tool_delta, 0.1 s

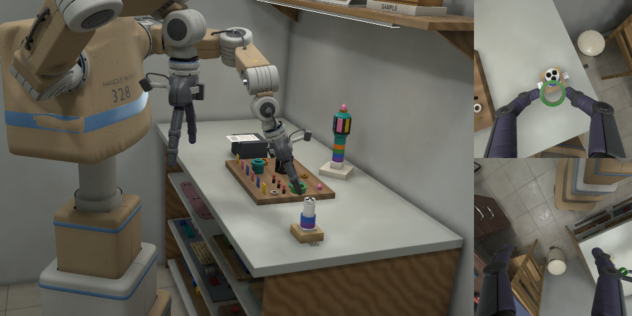R -93 347 1021, 0 100 0, 18 0 98, 126, tips 0 -74 146, 0 74 147. L 190 549 1341, 44 90 -1, -2 0 -100, 36, tips 0 26 146, 0 -27 146. Base. Camera 701, 2 34 94, 100 -5 0

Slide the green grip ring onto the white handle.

R500500500500500500500 L513500511500500500485t500494499i500508498
